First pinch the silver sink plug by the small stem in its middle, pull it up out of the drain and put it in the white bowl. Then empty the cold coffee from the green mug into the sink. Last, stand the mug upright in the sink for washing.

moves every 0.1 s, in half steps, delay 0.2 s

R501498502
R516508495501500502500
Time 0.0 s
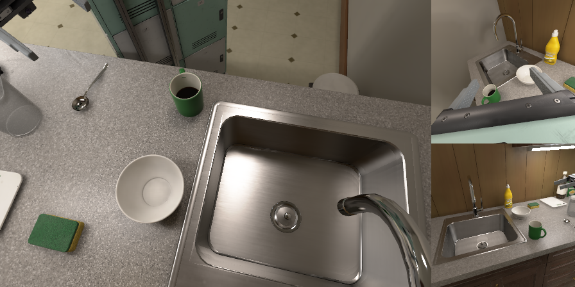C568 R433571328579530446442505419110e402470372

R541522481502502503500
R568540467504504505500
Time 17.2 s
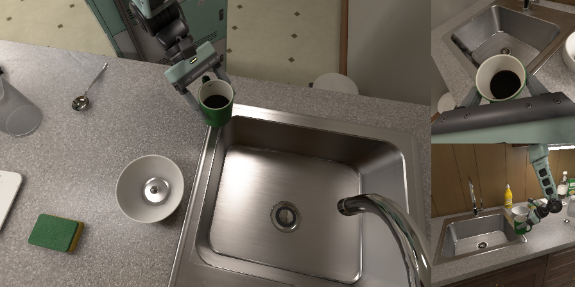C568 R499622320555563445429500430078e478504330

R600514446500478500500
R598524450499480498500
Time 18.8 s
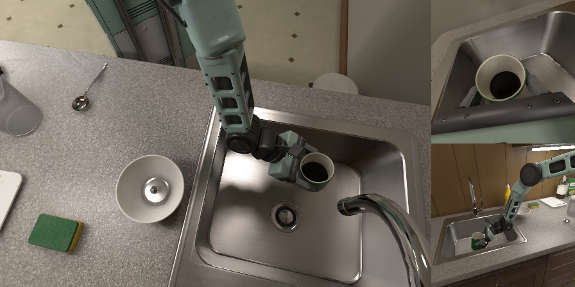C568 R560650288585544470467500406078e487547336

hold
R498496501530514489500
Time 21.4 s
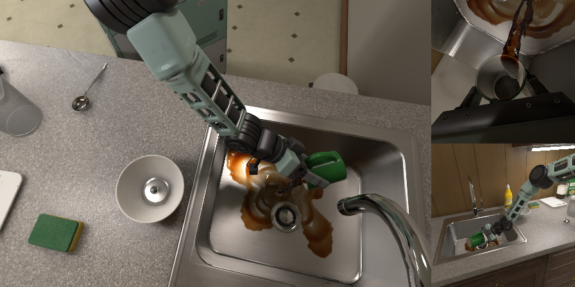C568 R559649288585544470498559581078e467554331

hold
hold
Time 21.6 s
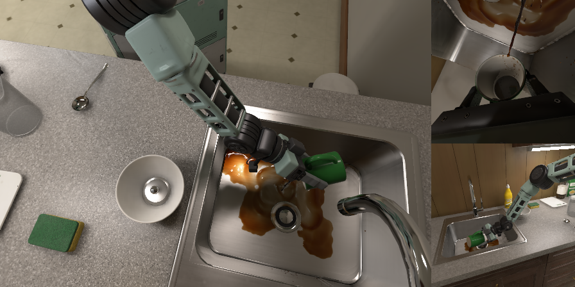C568 R559649288585544471500555583078e466555331

hold
hold
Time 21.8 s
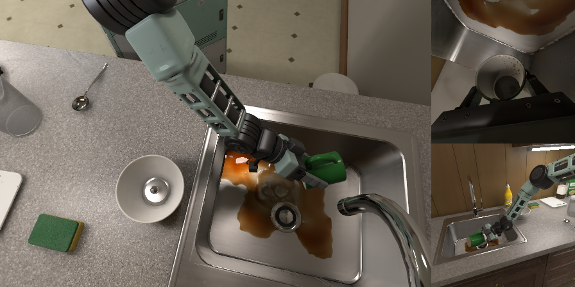C568 R559649288585544471500555583078e467555331

R500496503465484510500
R500496503431466522500
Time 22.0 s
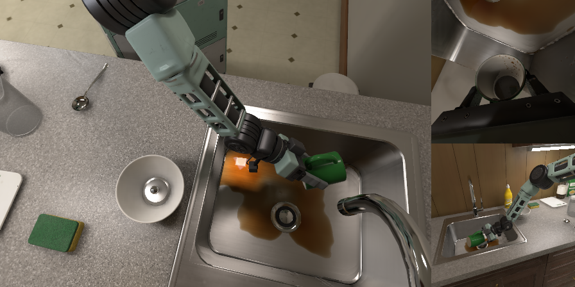C568 R560649288585544471500555583078e467555331

R501498504410452531500e530486502
R500498503408452532500
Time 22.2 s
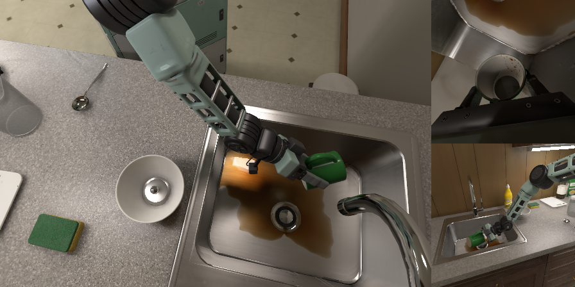C568 R559649288585543470493565575078e467554331

R500496503408454532500
R498496501407454530500
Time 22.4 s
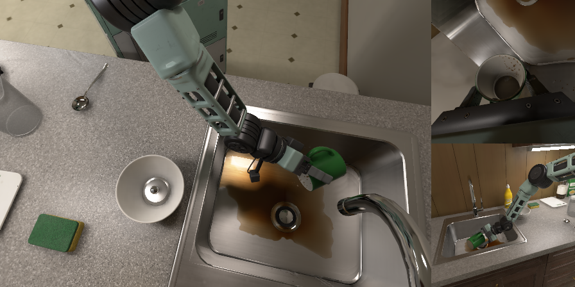C568 R560650288585544471475583550078e469553331

R501496502407452530500
R498498501407452530500
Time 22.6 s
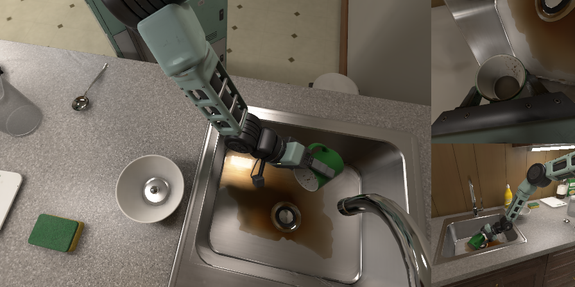C568 R559649288585544470460590519078e472552331

R500496503405452532500e536488510
R498496501408452532500
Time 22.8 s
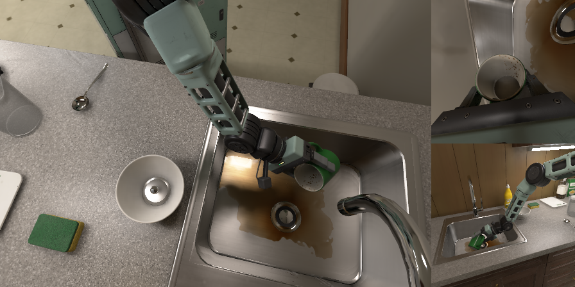C568 R560650288585544470451585484078e474551332

R502496503408452532500
R500500503412454531500
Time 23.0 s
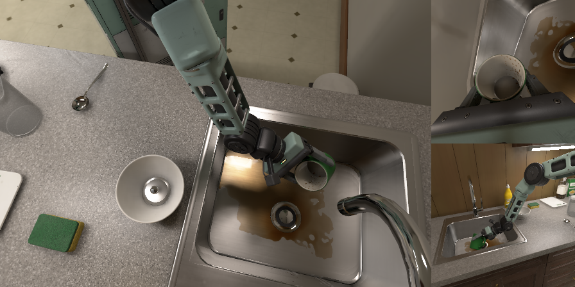C568 R559650288585543470447570452078e477550332

R497522505435462531500
R495544504460472529500
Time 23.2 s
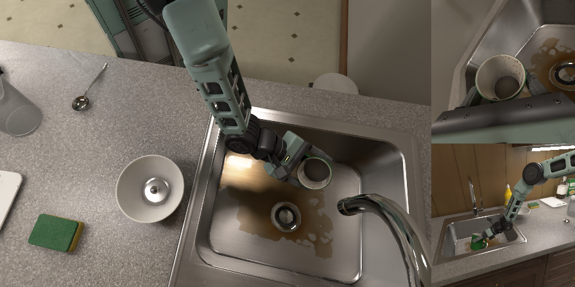C568 R560650288585544471451546426078e481549333

R492566503478482530500
R491572505482484529500
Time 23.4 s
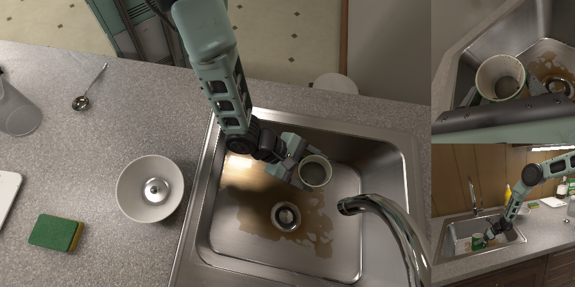C568 R559654288583548472458522412078e484550336

R491570505482484529500
R490564503482484529500
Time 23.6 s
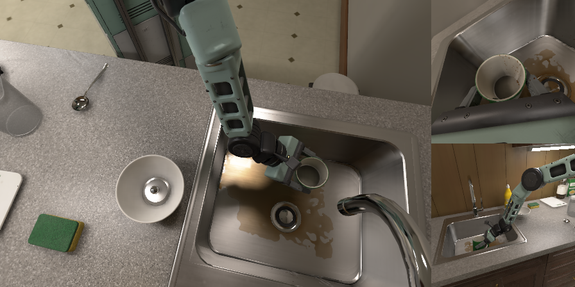C568 R559659288580553473460514409078e485553337

R494548502
R497530502496496508500
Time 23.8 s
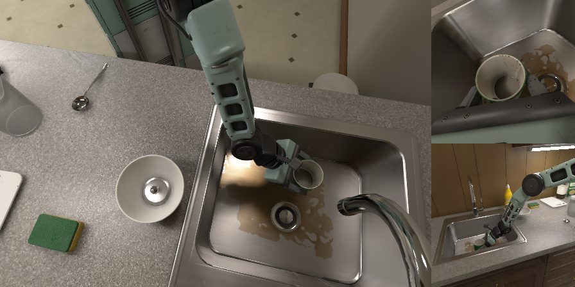C568 R558666289577559475465505407078e487558340

R498518504498500501500
R498510501498500501526
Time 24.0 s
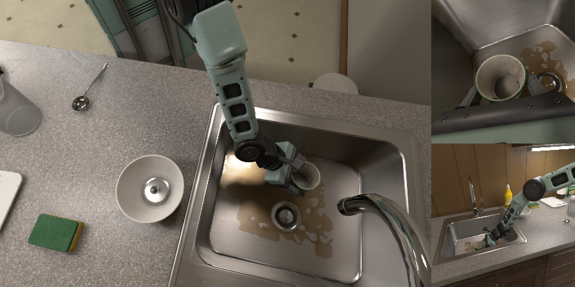C568 R557671289574563475467500406078e488562343

R498506501
hold
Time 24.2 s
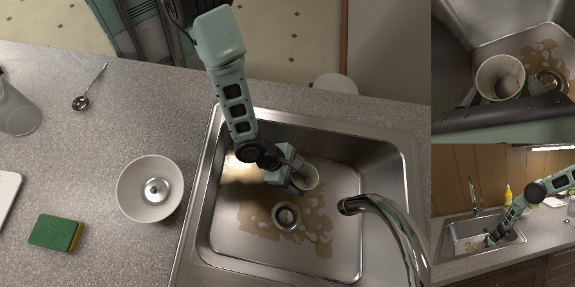C568 R557672289574563475467500405078e487565345

hold
hold
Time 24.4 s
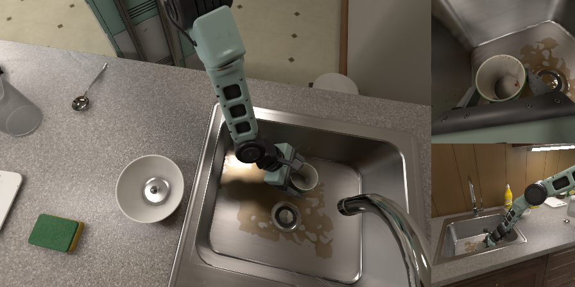C568 R557673289573563475468500405104e487567346

hold
R489478506e508464481
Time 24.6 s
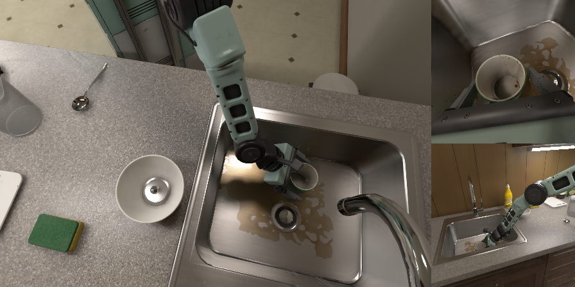C568 R557673289573563475467500405104e487567346

R479456509e509424463
R466428512e506388447
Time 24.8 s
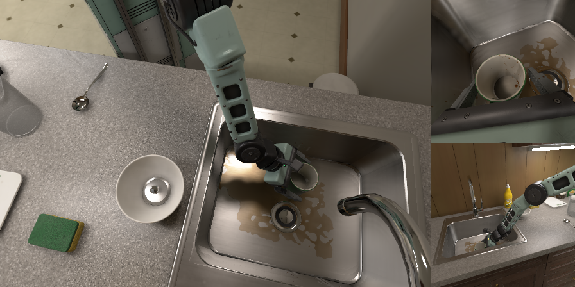C568 R557673289573563475467500405104e487567346

R461418515e500380449
R462406517e499378457
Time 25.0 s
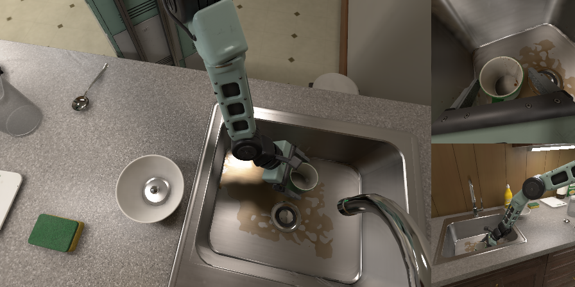C568 R555668289573563474467500406104e488560342

R464404516
R467400516
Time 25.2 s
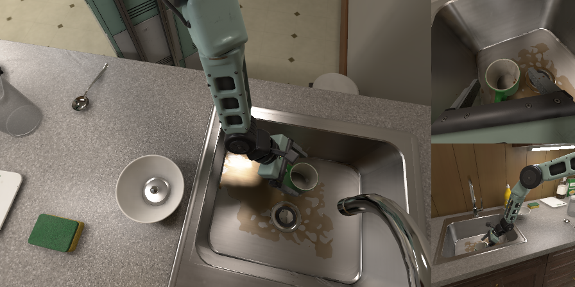C568 R550658291573563474467500406104e488543335

R472402512
R480414511
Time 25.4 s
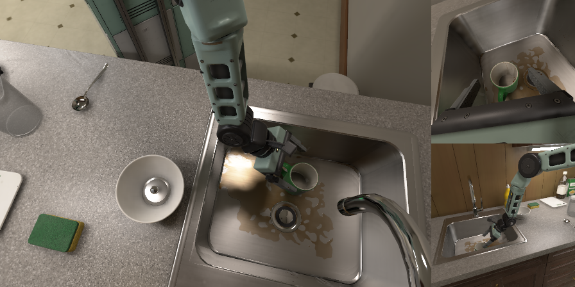C568 R547651292573563474467499406104e488537334

R486432508
R493460508
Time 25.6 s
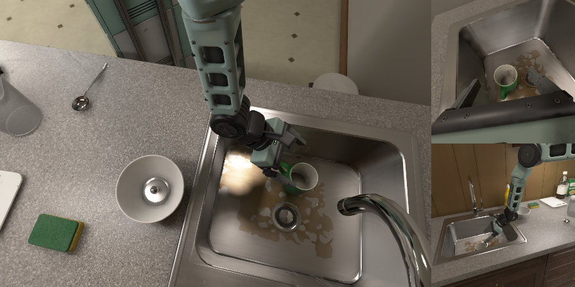C568 R545642293573563474467499406104e487527332

R497480502
hold
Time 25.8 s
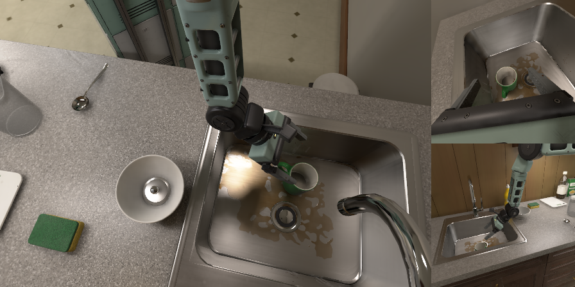C568 R544636294573563474467500406104e486519331

hold
hold
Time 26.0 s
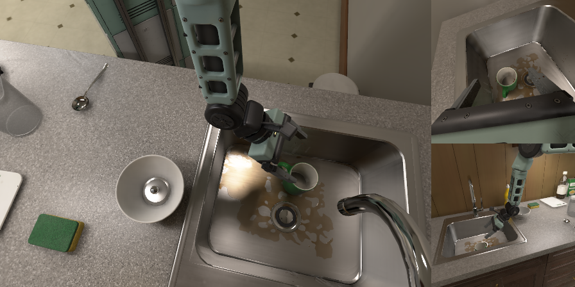C568 R543635294573563474467500405104e486517331

hold
hold
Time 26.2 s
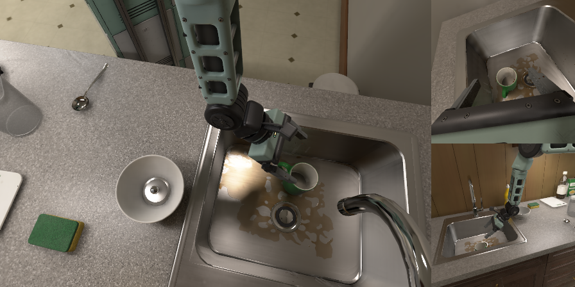C568 R543635294573563474467500405104e486517331

hold
hold
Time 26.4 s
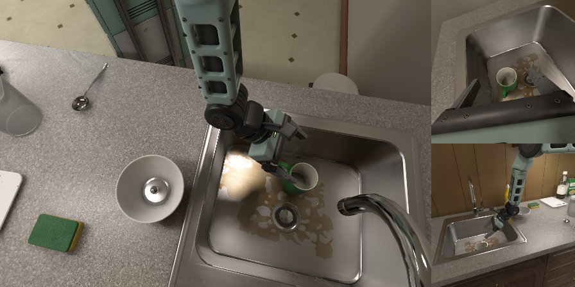C568 R543635294573563474467500405104e486517331

hold
hold
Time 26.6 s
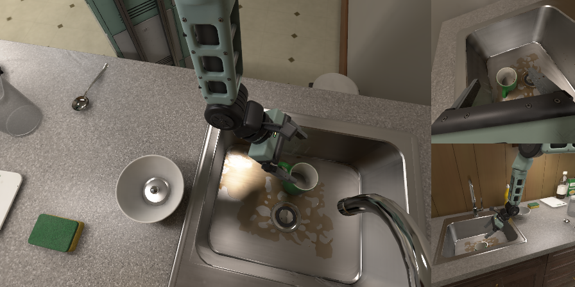C568 R543635294573563474467500405104e486517331

hold
hold
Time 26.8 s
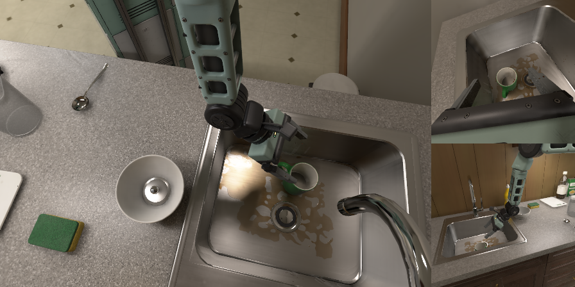C568 R543635294573563474467500405104e486517331

hold
hold
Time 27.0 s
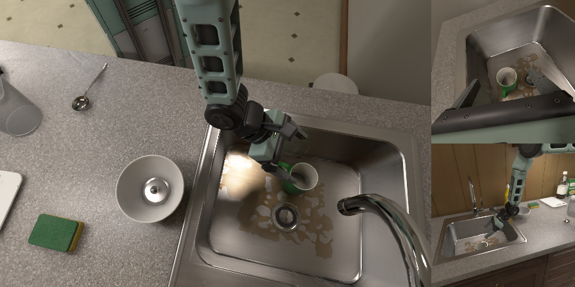C568 R543635294573563474467500405104e486517331

hold
hold
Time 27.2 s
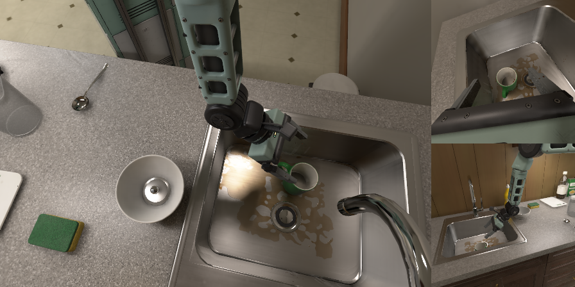C568 R543635294573563475467500405104e486517331

hold
hold
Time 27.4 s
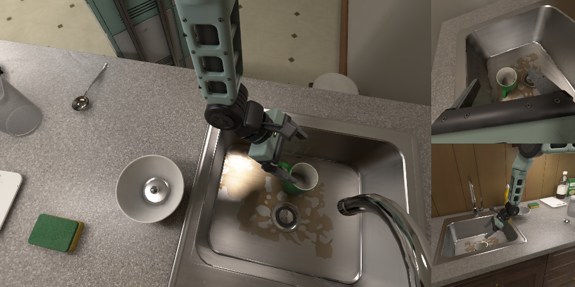C568 R543635294573563475467500405104e486517331

done
